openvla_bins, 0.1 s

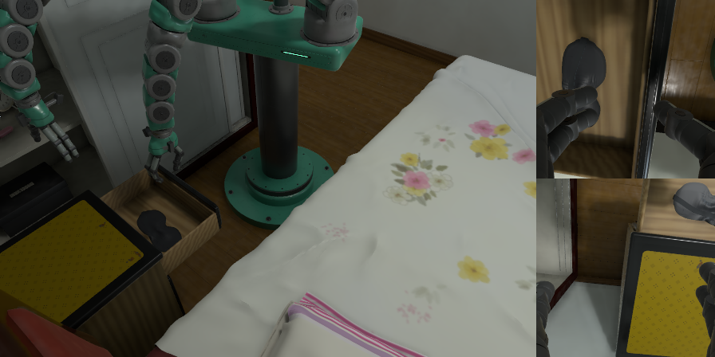R -593 -90 1131, 4 69 72, 85 36 -39, 126, tips 0 -75 146, 12 74 147, -12 74 147. L -314 -21 1271, -7 75 66, 66 -47 59, 51, tips 0 34 146, 12 -33 147, -12 -33 147. Camera 1037, -4 -70 -72

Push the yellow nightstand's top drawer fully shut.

128 128 128 128 128 128 255 128 128 128 128 128 128 128 128 128 138 121 134 126 124 132 103 128 128 128 128 128 128 128 128 128
